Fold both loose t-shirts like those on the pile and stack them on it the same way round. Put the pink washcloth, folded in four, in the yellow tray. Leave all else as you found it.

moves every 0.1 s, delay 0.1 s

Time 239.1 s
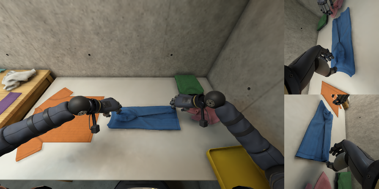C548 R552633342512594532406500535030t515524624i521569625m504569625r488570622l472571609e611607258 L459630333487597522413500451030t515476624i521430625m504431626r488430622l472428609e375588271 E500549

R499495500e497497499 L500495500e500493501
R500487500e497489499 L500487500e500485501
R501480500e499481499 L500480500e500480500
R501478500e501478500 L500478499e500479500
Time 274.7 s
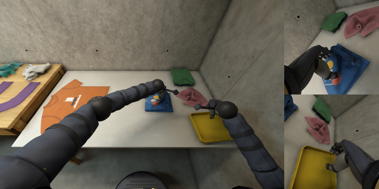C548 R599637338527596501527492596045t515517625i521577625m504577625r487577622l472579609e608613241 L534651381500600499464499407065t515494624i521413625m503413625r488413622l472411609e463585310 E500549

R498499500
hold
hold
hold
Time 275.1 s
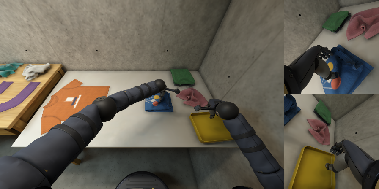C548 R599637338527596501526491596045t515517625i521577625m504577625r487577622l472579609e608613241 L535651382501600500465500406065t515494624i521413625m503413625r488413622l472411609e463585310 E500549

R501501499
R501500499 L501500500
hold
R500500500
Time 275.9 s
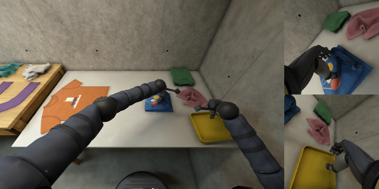C548 R597637339527596502525491596042t515518625i521576625m504576625r487576622l472578609e607614242 L532650380500600500465500406062t515492624i521415625m504415625r488414622l472413610e458586311 E500549

R475496511501495499500i500495500m500495500r500495500l500495500 L462492476501502499500t500487500i500512500m500512500r500512500l500511500
R474496511502494499500t500505500i500495500m500496500r500495500l500495500 L462492475501502499500t500489500i500512500m500512500r500512500l500510500
R475497510502494499500i500495500r500495500l500495500 L464493474501501499500t500491500i500505500m500504500r500505500l500504500
R476498510501493499500t501507498i500497499m500497499 L467493474501501500500t500498500i500505500m500505500r500505500l500504500e453501494
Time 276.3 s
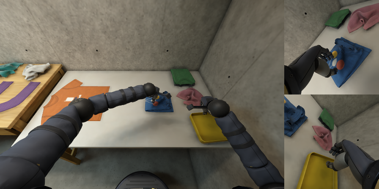C548 R588636343529596506517489598027t515526625i521569625m504568625r487569622l472571609e604616248 L517647370502600503463503407032t515477624i521430625m504430625r488429622l472427610e435590311 E500549

R475498510501492500500t500501500i500498500m500499500 L470493475501501500500t500497500i500503500m500503500r500503500l500504500e459499493
R475498509501492500500 L472494476t500496499i500504499m500502500r500503500e463498492
R475498508501491500500 L475496476t500499500i500501500m500501500l500501500
R475498507501491500500 L479496476500500500500t501494499i500504500m500502500l500501500
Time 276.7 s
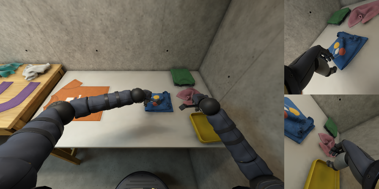C548 R577635348528595511505487599025t515527625i521567625m504567625r487567622l472570609e601617253 L505644360502600505462505408025t515473624i521434625m504432625r488432622l472431610e418589308 E500549

R476500506501491500500 L484497477t502483495i500509498m500505499
R476500506501490500500 L489498478t500499500i500501500m500501500
R475500505500489500500 L493499478t499506502i500496501
R474500505500489501500 L496500477t499510503
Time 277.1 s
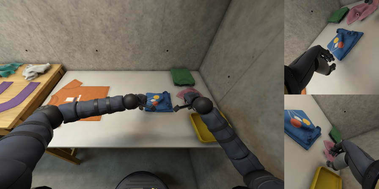C548 R566635351527595516490487599025t515527625i521567625m504567625r487567622l472570609e598618256 L499643350502600505462505408018t515469623i521436625m504434625r488432622l472431610e410590304 E500549

R475500504500488501500 L497501477500499500500
R475501504500487500500 L497501477500498500500
R474500504501486500500 L498500476500497500500e496504495
R473501503500486501500 L499501476500496500500e498504496
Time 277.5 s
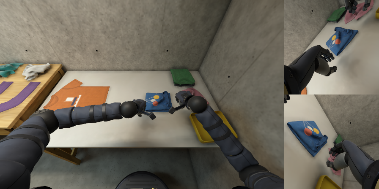C548 R554635353523595521471486595025t515527625i521567625m504567625r487567622l472570609e597618260 L498644340502600505465506407024t515473625i521433626m504434625r488432622l472431610e408593301 E500549

R474501503500485501500 L499501478500496500500
R474502504500484501500 L498501478499496500500
R475502503500484501500 L498501479499496500500
R476502502500484501500 L499501480500496500500
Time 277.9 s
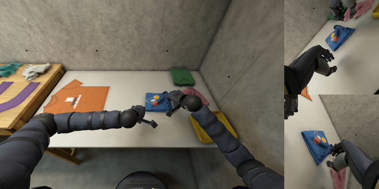C548 R543636355517595525450486586025t515527625i521567625m504567625r487567622l472570609e596617264 L497644330502600505471505405025t515473625i521433626m504434625r488432622l472431610e407596299 E500549

R477502502500483501500 L500501481500496500500
R478502502500483500500 L500501483500496500500
R480502501500484501500 L500501486500496500500
R481502501499485501500 L500502488500497500500
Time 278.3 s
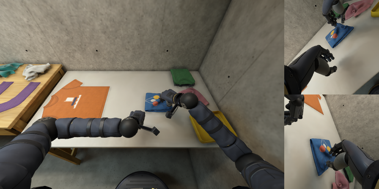C548 R533637356509596528431486571025t515527625i521567625m504567625r487567622l472570609e596615268 L497644323502600505477506403025t515473625i521433626m504434625r488432622l472431610e409600296 E500549

R483502500499485501500 L500501490500497501500e504503500
R483502499499485501500 L501501491500497501500e504502501
R484503498499485501500 L502501492500498500500
R485503498498484501500 L502502492499498500500
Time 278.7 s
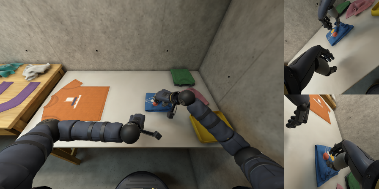C548 R525638355502596528417486554025t515527625i521567625m504567625r487567622l472570609e596612273 L497645319501600506481506402025t515473625i521433626m504434625r488432622l472431610e410601296 E500549

R485503497497484501500 L503501492500498500500
R486502496497485501500 L504501493500498500500
R486503494496485501500 L505501494500498500500
R486504494496484501500 L505502494500497500500
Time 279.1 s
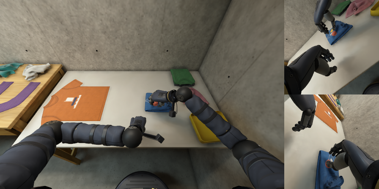C548 R519639353495597523407487534025t515527625i521567625m504567625r487567622l472570609e595610278 L499646316501600505484505401025t515473625i521433626m504434625r488432622l472431610e413604295 E500549

R487504494495484501500 L506502494
R488504493495485500500 L506501495500498500500
R488504492495485500500 L507501496500498500500
R488505492494484500500 L508501496500498500500
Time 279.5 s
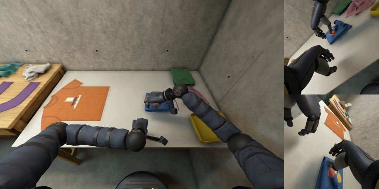C548 R513641350490598514401488512025t515527625i521567625m504567625r487567622l472570609e592608284 L501646314501600505487506401025t515473625i521433626m504434625r488432622l472431610e417606295 E500549

R490505491494484499500 L508502496500498500500
R490505490494485498500 L508502497
R491505490494485498500 L509502498500499500500
R492505489494485498500 L509501499500498500500
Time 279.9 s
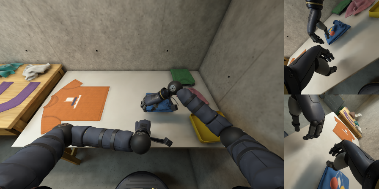C548 R508644346490599503401491489025t515527625i521567625m504567625r487567622l472570609e586606290 L505647312501600505489505401025t515473625i521433626m504434625r488432622l472431610e422608295 E500549

R495503493496489499500 L507500499
R498501497
hold
hold
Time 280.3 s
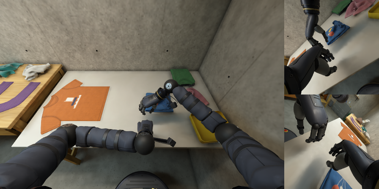C548 R507645344491600498402491480025t515527625i521567625m504567625r487567622l472570609e583606292 L507647312501600505491505401025t515473625i521433626m504434625r488432622l472431610e424609295 E500549

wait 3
R499500500 L499500501
Le499497503
hold
L500500500
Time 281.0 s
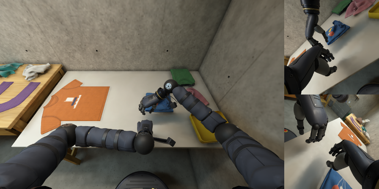C548 R507645344491600498402491480025t515527625i521567625m504567625r487567622l472570609e583606292 L507647312501600505491505401025t515473625i521433626m504434625r488432622l472431610e424608295 E500549

R500500500
B503500500
B513500500
B528500500
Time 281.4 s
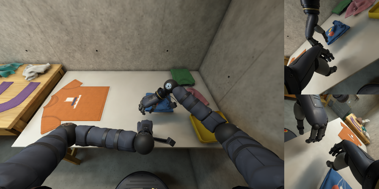C548 R507644344491600499402491480025t515527625i521567625m504567625r487567622l472570609e583606294 L507647313501600506491506401025t515473625i521433626m504434625r488432622l472431610e424608297 E500549

Ll500499500 B542500499
B551500499
B553500499
B547500500
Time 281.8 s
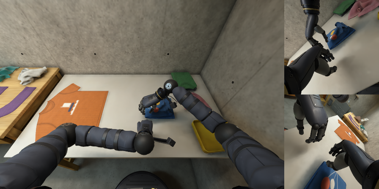C548 R507645344491600498402491480025t515527625i521567625m504567625r487567622l472570609e583606294 L507647312501600505491505401025t515473625i521433626m504434625r488432622l472430610e424608298 E500549

B536500500
B521500500
B511500496
B514500483
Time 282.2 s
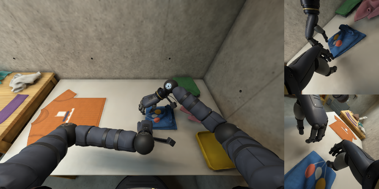C548 R507645343491600498402491480025t515527625i521567625m504567625r487567622l472570609e583606291 L507648312501600505491505401025t515473625i521433626m504434625r488432622l472430610e424608295 E500549

R501499498 B527499464
B540498449
L502503506 B545498445
R502502504499500500500 B542498451
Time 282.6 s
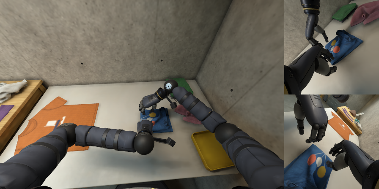C548 R507644344491600499402491480025t515527625i521567625m504567625r487567622l472570609e585606293 L507647313501600506491506401025t515473625i521433626m504434625r488432622l472430610e425608300 E500549

B531499463
B515500481
R498497495
R497498496 L498498496
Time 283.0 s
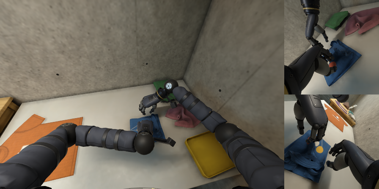C548 R507645343491600498402491480025t515527625i521567625m504567625r487567622l472570609e582605291 L506648312500600505491505401025t515473625i521433626m504434625r488432622l472430610e423608294 E500549

hold
hold
R501501502
hold
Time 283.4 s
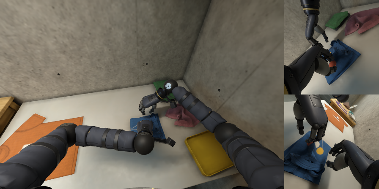C548 R507645344491600498402491480025t515527625i521567625m504567625r487567622l472570609e583606292 L507647312501600505491505401025t515473625i521433626m504434625r488432622l472430610e423608295 E500549

hold
hold
hold
R497508500500500501500 L504506504500499501500
